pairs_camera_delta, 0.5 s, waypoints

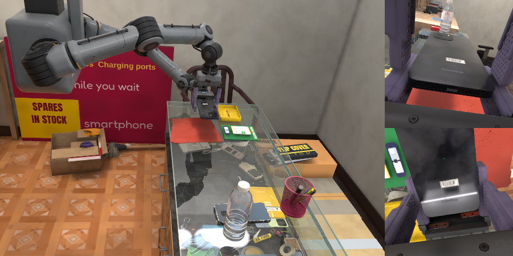R 57 -120 1476, -10 86 50, -99 -3 -14, 86. L 56 -84 1474, 10 51 -86, -99 -3 -14, 79. Base. Camera 1723, 9 -86 -50

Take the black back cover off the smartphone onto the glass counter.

R: position x=+0 y=+0 z=+0 rotation rx=-0.2 ry=+0.2 rz=-0.3 grip=-21 | L: position x=+0 y=+0 z=-1 rotation rx=-0.2 ry=+0.0 rz=+0.0 grip=-10 | base forward=+0 left=+0 turn_left=+0.0
